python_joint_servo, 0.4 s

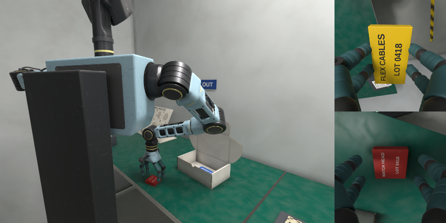R joints 51 29 -100 111 47 -78 14, 285 -53 862, -1 -1 -100, 24 97 -1, 79, tips 19 -48 131, 19 48 131, -19 47 131, -19 -49 131. L joints 115 86 -101 137 101 -98 8, 327 291 1172, 0 0 -100, -72 69 0, 48, tips 19 32 130, 19 -32 131, -19 -32 131, -19 32 131. Torso joints 843. Base. Camera -434 -380 1337, 93 32 -19, 32 -95 -2
right.servo_j([0.892, 0.505, -1.752, 1.931, 0.820, -1.360, 0.241])
right.gripper.move(0.079)
right.move_thumb(0.019, -0.048, 0.131)
right.move_index(0.019, 0.048, 0.131)
right.move_middle(-0.019, 0.047, 0.131)
right.move_ring(-0.019, -0.049, 0.131)
left.servo_j([2.001, 1.498, -1.764, 2.386, 1.763, -1.709, 0.137])
left.gripper.move(0.048)
left.move_thumb(0.019, 0.032, 0.130)
left.move_index(0.019, -0.032, 0.131)
left.move_middle(-0.019, -0.032, 0.131)
left.move_ring(-0.019, 0.032, 0.131)
torso.move(0.843)
base.move(0.000, 0.000, 0.000)

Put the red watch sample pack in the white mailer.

right.servo_j([0.855, 0.486, -1.773, 1.857, 0.781, -1.302, 0.225])
right.gripper.move(0.074)
right.move_thumb(0.019, -0.046, 0.131)
right.move_index(0.019, 0.046, 0.131)
right.move_middle(-0.019, 0.046, 0.131)
right.move_ring(-0.019, -0.046, 0.131)
left.gripper.move(0.033)
left.move_thumb(0.019, 0.016, 0.127)
left.move_index(0.019, -0.007, 0.124)
left.move_middle(-0.019, -0.007, 0.124)
left.move_ring(-0.019, 0.008, 0.124)
